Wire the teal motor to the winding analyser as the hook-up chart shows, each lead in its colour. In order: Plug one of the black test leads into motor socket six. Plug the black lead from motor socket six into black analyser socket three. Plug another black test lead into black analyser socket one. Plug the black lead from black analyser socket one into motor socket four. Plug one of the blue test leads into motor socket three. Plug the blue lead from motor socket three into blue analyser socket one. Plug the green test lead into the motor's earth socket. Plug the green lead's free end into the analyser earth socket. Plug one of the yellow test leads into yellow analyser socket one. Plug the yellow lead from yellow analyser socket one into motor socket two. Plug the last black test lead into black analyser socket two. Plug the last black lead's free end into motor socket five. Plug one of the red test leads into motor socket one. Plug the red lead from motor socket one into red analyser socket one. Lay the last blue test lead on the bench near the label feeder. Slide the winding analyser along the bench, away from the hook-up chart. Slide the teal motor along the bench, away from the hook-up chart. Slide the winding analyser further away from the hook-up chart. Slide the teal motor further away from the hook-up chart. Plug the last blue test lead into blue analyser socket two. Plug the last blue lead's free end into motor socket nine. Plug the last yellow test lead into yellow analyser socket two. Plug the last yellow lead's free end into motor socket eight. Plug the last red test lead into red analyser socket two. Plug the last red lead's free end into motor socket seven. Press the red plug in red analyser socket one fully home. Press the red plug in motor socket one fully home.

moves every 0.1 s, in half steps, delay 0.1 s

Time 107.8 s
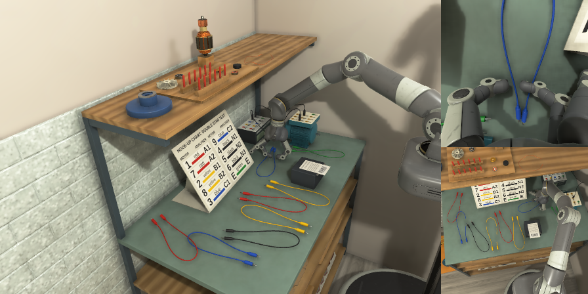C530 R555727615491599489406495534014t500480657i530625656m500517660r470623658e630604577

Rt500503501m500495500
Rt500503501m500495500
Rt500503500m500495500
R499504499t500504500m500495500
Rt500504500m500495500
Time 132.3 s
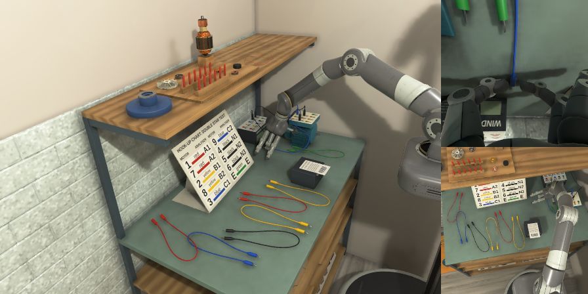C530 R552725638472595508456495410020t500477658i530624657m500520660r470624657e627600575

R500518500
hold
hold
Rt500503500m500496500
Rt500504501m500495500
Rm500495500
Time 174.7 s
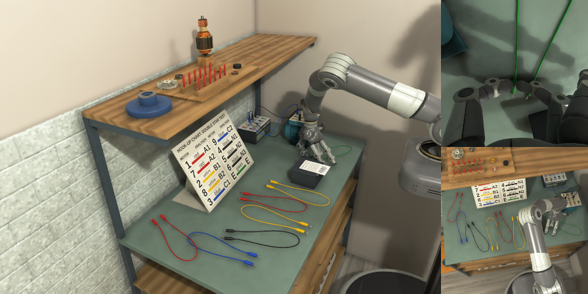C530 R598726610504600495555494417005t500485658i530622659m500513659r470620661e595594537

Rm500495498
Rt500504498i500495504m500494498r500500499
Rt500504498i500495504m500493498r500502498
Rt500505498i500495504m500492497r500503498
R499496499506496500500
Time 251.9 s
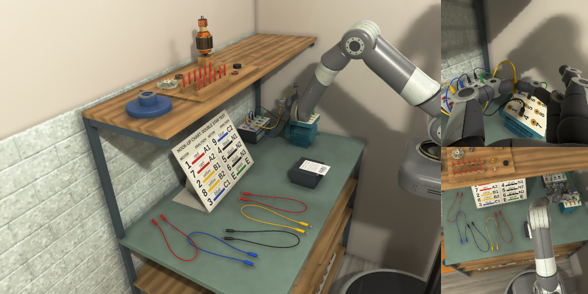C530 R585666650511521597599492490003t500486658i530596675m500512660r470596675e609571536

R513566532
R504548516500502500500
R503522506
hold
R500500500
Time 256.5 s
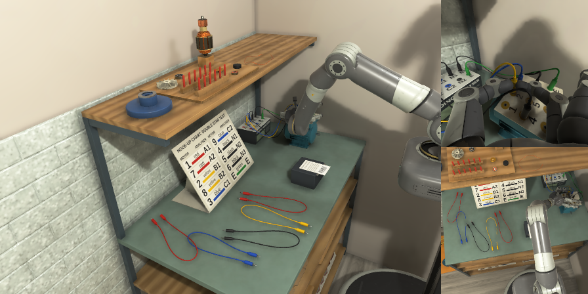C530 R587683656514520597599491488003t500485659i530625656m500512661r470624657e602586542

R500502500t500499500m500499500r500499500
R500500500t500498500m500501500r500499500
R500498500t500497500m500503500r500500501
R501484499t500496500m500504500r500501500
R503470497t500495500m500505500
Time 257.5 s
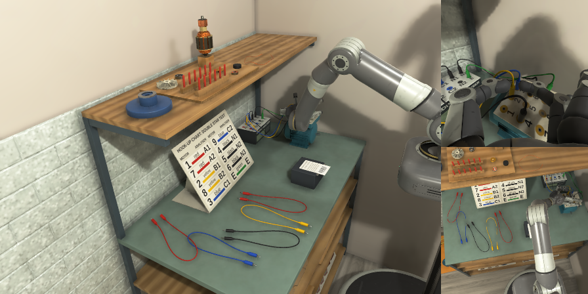C530 R587679656514521597599491488015t500480658i530625656m500518660r470621660e604582540

Rm500495500r500503497
Rt500505500m500495500
Rt500504500m500495500
Rt500504500m500495500
Rt500504500m500495500
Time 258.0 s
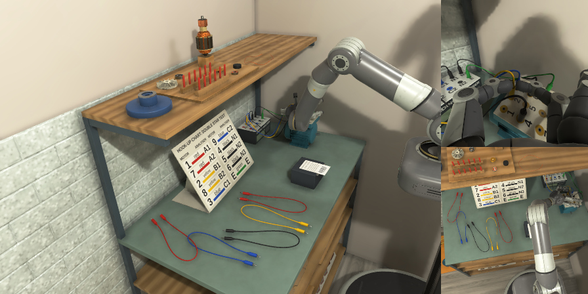C530 R587679656514521597599491488003t500485658i530625656m500512660r470624657e604582540

R500502500t500504500m500496500
R500508500t500502498i500499501m500496497
R499516499t500508494i500494505m500486491r500495505
R500520497t500514490i500493506m500477483r500493506
R503528497t500516488i500493506m500474481r500493506
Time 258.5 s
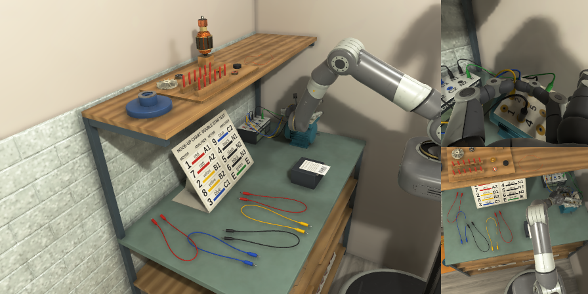C530 R587679656514520597599491488000t500487658i530622659m500510660r470623658e603583541

R503534497t500517488i500492506r500490508e495520510
R502538496i500492506m500473481r500493505e494522511
R503534497i500492506r500495503
R503534497i500492505
R500534497i500492505r500501500
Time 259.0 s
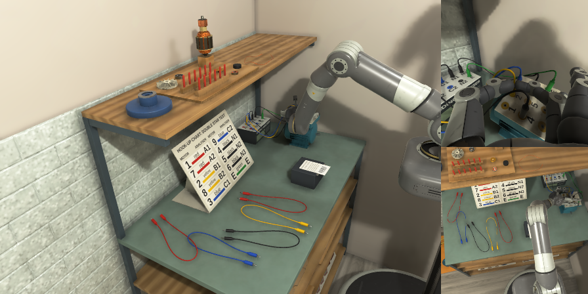C530 R587681655514519597599492488000t500487658i530611668m500510660r470606671e602585541

R500534500i500492505
R501534501i500492505
R504534504i500493504r500500499
R507534502i500496502r500497502
R508532500r500495503
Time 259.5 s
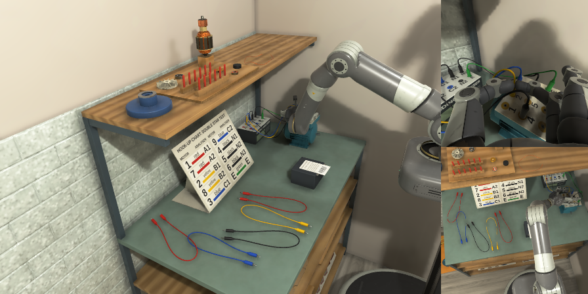C530 R587681655514519597599492488000t500487658i530599675m500510660r470607671e602585541

R506524500i500499500r500494503
R503516500i500498500r500497501
R503514500i500498501r500498501
Ri500497501r500496502
hold
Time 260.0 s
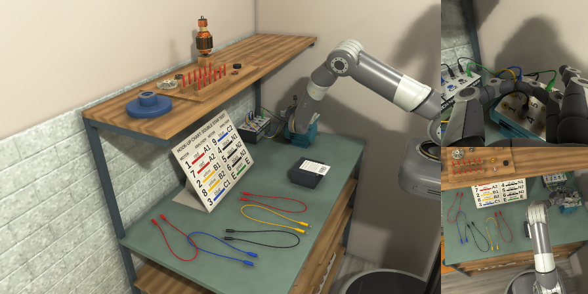C530 R587681655514520597599491488000t500487658i530597675m500510660r470601673e603584541

hold
R501506501t500509495i500501500m500485492r500501500
R500502500t500501500m500499500r500503499
R500500500t500498500m500501500
Rt500497500m500503500
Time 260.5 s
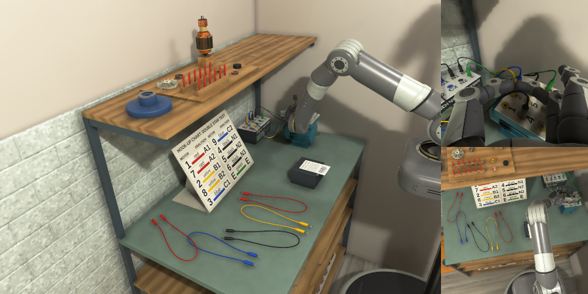C530 R587681655514521597599491488000t500487659i530596676m500510661r470599675e603584541

R503492503t500495500m500505500
R504486504t500493500i500508496m500507500r500507496
R504488504i500516491r500515490
Rt500497499i500521487r500516489
Ri500519487r500515489
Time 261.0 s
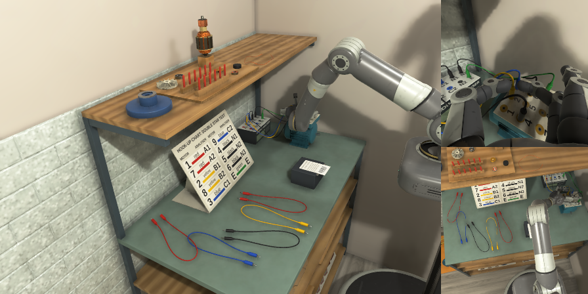C530 R588679656514521597599491488013t500480659i530606671m500517660r470610669e604582541

Ri500512490r500511491
Rt500497500i500508493m500503500r500507494
R500498500r500503497
R500496500t500498500i500503497r500505496
Ri500503497
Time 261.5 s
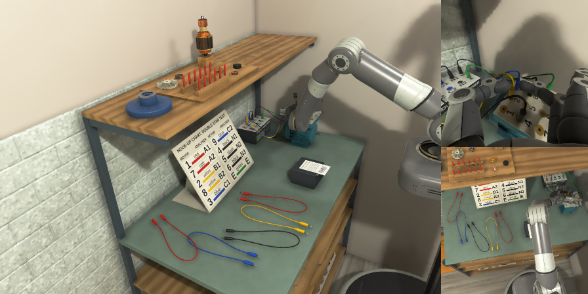C530 R587679656514521597599491488019t500478658i530620661m500519660r470621661e604582541

Rr500504496
R500500500i500503497r500501499
R499500499i500506494
R499496490
R497492479
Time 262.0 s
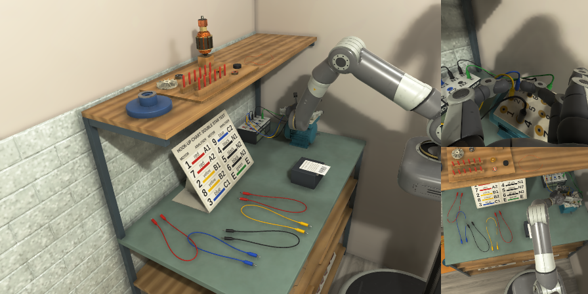C530 R587678656514521597599491488019t500478658i530618663m500520661r470625657e604581541

R495486462
R491482449
R490476436
R488474427500500497500
R482484433496494487500e508468468
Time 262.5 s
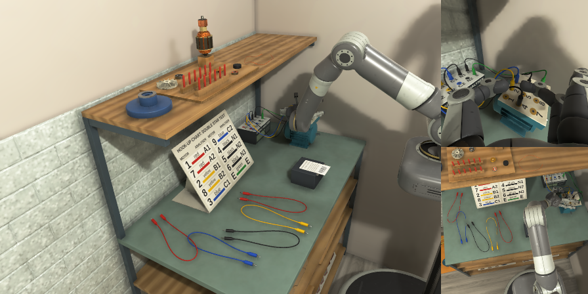C530 R586674644514521597599491488020t500477658i530619662m500520661r470625657e604575533

R474496442490486474500e515470478
R460510436480474464500
R448520420475464461500
R442522410475458461500
R442526410476456459500
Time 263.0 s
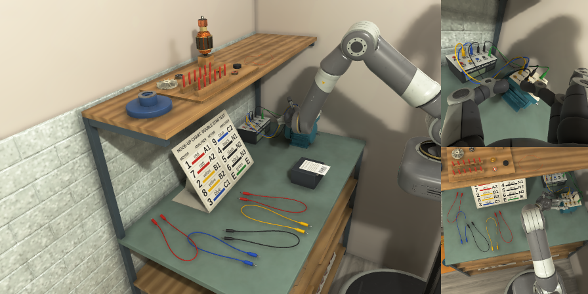C530 R574675621499534594592462515020t500477658i530619662m500520661r470625657e610563523

R443530414479454459500
R443530414482450462500
R446530411486446461500
R449532411488444460500e516484494
R449532411492440459500e514486498
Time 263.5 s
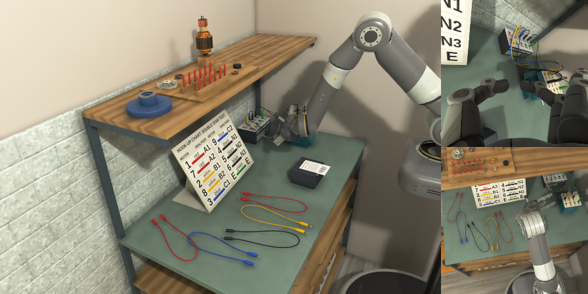C530 R558684596474553581553438558020t500477658i530619662m500520661r470625657e614558519

R451532414496434460500
R454534415500430459500
R460532415503428456500
R461532416506428456500
R462530418509426459500
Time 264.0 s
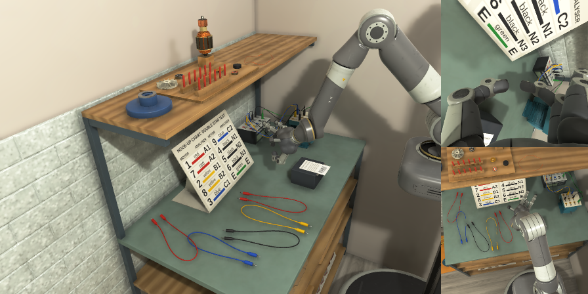C530 R545693571455568557481430568020t500477658i530619662m500520661r470625657e615556516

R465528421512424459500
R466526422513424461500
R467526419514426460500
R464524419514426460500
R460520418513426461500
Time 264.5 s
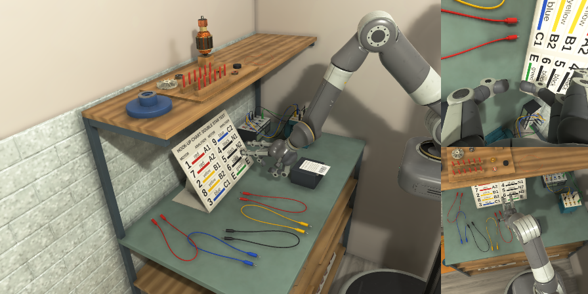C530 R537701550452580535423442527020t500477658i530619662m500520661r470625657e612557509

R458518419513426461500
R453516416512428462500
R447516413509430465500
R443512414506432468500
R440508414504436469500
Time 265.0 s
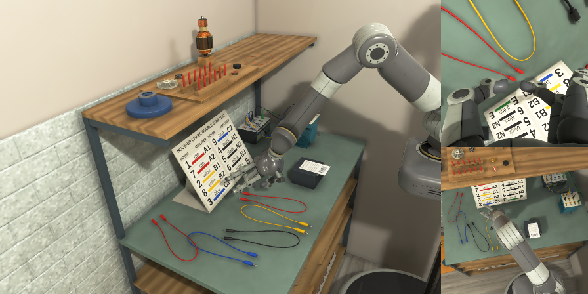C530 R524706526466593515412475459020t500477658i530619662m500520661r470625657e604564493

R437506414498440472500e462550491
R433508415495442474500e457560501
R434508422494444479500
R438510427492448480500
R445512434491452484500
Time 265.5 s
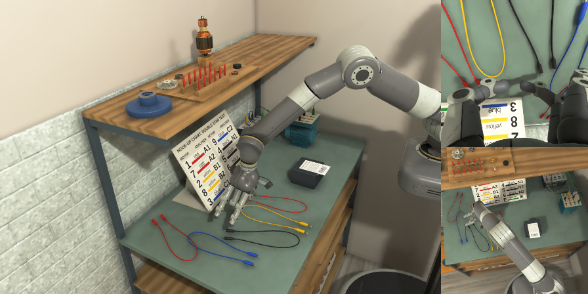C530 R507708502487599502447495415020t500477658i530619662m500520661r470625657e593579491

R450518443492454488500
R463522460496462493500
R480526475499472496500
R492516488500486500500
hold
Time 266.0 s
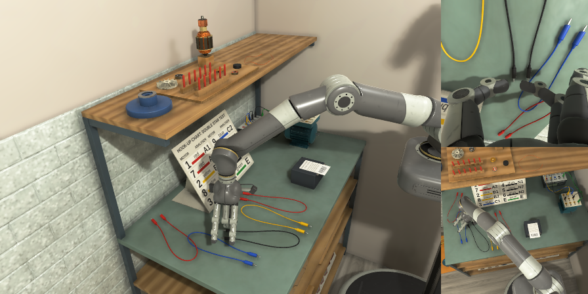C530 R496714488500600495485495401020t500477658i530619662m500520661r470625657e584600492

R500498500499500501500
hold
hold
R506520500500498500500
R511542500500494500500
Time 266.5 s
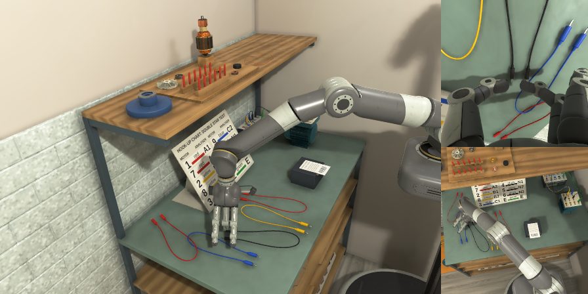C530 R496715488499600495486495401020t500477658i530619662m500520661r470625657e584600493

R510548502
R507542502500498500500
R503532500
R501522499
R500512500
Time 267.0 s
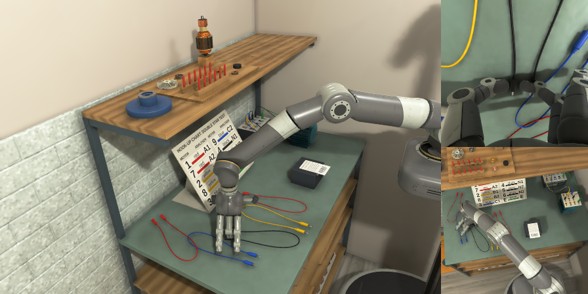C530 R498726488500600495488495401019t500477658i530619662m500519660r470625657e582605493

R501508501501498501500
Rm500502501
hold
Rt500504500m500498501
Rt500505500m500497501
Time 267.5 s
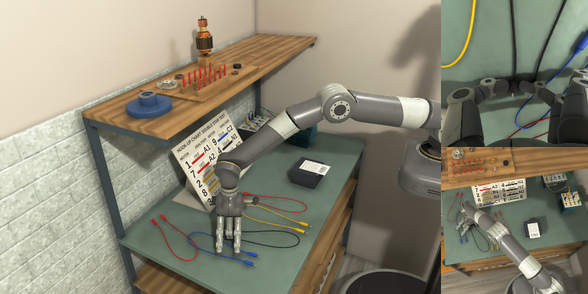C530 R498726488499600495489494401019t500477658i530619662m500519659r470625657e582605494

Rm500497501
Rt500504500m500497501
Rt500503500m500497501
Rt500503500m500497501
Rt500504500m500497501
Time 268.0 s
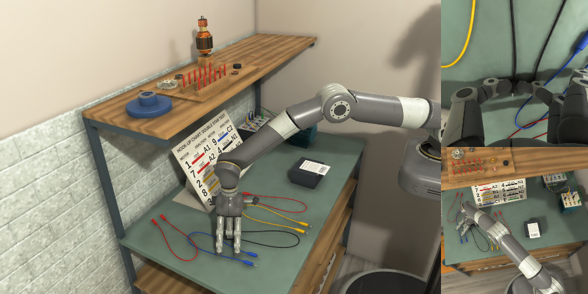C530 R498726488499600494489494401008t500483658i530619662m500514659r470625657e582605494

Rt500504500m500497501
Rt500502498i500505495m500497498r500499501
Ri500504497m500496498r500496503
Rt500503498i500503498m500494497r500496504
Ri500501499m500494498r500495504
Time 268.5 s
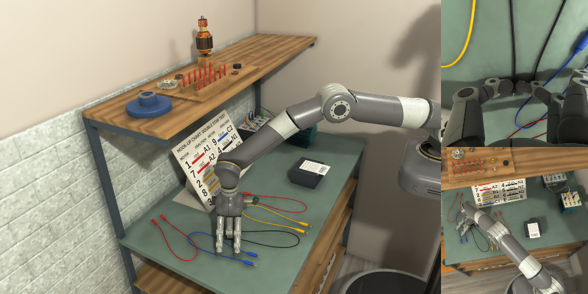C530 R498726488499600494489494401005t500485657i530620661m500512659r470622659e582605494

Rt500504498i500499501m500493497r500494505
hold
Rt500505497i500499500m500492496r500495503
R503502500501502499500
R504480499501506499500t500506497i500499501m500490495r500497502
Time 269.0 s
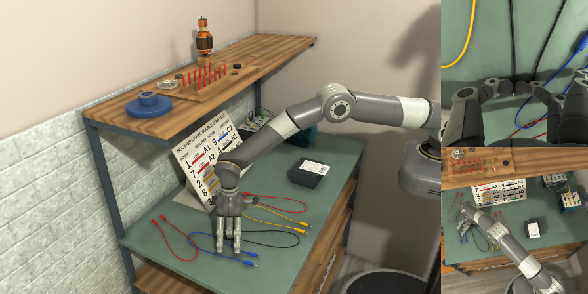C530 R498726488499600494489494401005t500485658i530618663m500512659r470615665e582605494

R507450499500512500500i500494504r500498502
R518416502496526504500t500507496m500489494r500497502
R534400507490542507500i500496502m500488493r500497502e544390503
R545398510487552507500t500508496i500496502m500487493r500497502
R553406511484556506500
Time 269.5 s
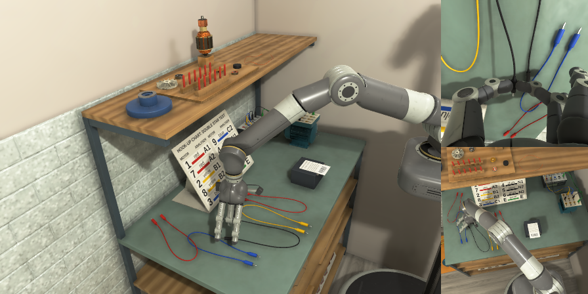C530 R503707489493599490465488407004t500485658i530612667m500512659r470611668e592581494

R559410514481560506500t500509495i500496503m500486492r500498502
R567412517479562506500t500510495m500485491r500497502
R569414518476564503500
R569414518475566499500t500511494i500497502m500483490
R567414520475566496500m500482489r500498501
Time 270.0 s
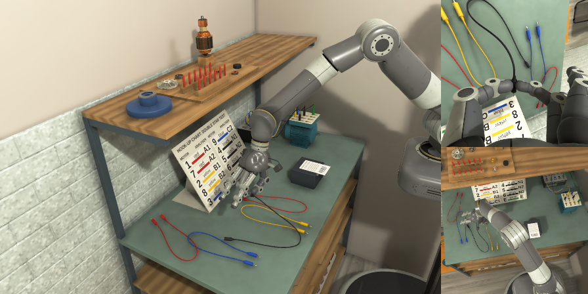C530 R520682493477595480420470448004t500485658i530608669m500512660r470607670e616553499

R566414518473566495500
R564414517473568492500t500512493i500497501m500481488r500497501
R561412520474568489500i500497502m500480487r500497501
R557412515477568486500
R555414515478568485500t500513492i500498501m500479486r500498501
